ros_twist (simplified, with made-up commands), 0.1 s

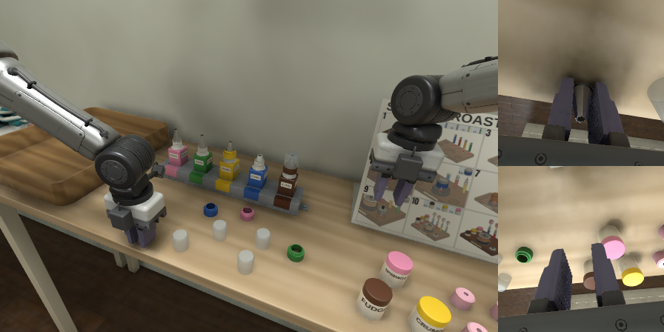R 110 -330 150, 0 0 -100, 0 -100 0, 24. L -48 111 18, 0 0 -100, 0 -100 0, 18. Base. Camera -349 -199 422, 82 25 -51, 33 -94 6

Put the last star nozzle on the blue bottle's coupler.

right_twist: {linear: {x: 0.000, y: 0.000, z: 0.000}, angular: {x: 0.00, y: 0.00, z: 0.00}}
right_gripper: {position: 0.024}
left_twist: {linear: {x: 0.091, y: -0.057, z: 0.090}, angular: {x: 0.00, y: 0.00, z: 0.00}}
left_gripper: {position: 0.014}
cmd_vel: {linear: {x: 0.000, y: 0.000}, angular: {z: 0.00}}
